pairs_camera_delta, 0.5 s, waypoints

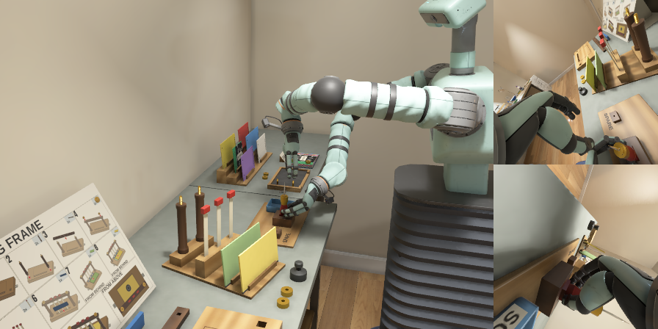R 125 146 1522, -88 41 23, -10 33 -94, 19, tips 12 23 104, 17 54 106, 2 54 108. L 127 20 1444, -1 94 34, -8 -34 94, 45, tips 13 -11 105, 18 -67 105, 3 -68 106. Base. Camera 695, 0 -94 -33

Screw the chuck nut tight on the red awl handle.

R: position x=+0 y=+4 z=+1 rotation rx=+0.3 ry=+0.0 rz=-0.4 grip=-15 thumb thumb_x=+2 thumb_y=+27 thumb_z=-10 index index_x=+0 index_y=-13 index_z=-4 middle middle_x=+1 middle_y=-15 middle_z=-7 | L: position x=+5 y=-4 z=-27 rotation rx=-0.1 ry=+9.4 rz=+3.2 grip=-1 thumb thumb_x=+0 thumb_y=+0 thumb_z=+0 index index_x=+0 index_y=-1 index_z=+0 middle middle_x=+0 middle_y=+0 middle_z=+0 | base forward=+0 left=+0 turn_left=+0.0
